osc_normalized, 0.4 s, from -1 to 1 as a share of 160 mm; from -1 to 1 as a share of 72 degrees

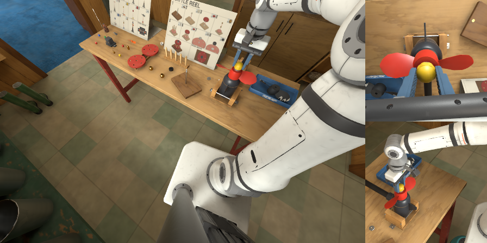R 496 104 226, -1 0 -100, 17 99 -1, 32. Camera -19 172 602, 40 16 -90, 36 -93 0

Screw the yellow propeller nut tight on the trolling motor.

[0.001, 0.001, -0.002, -0.006, -0.004, -0.676, 1.00]
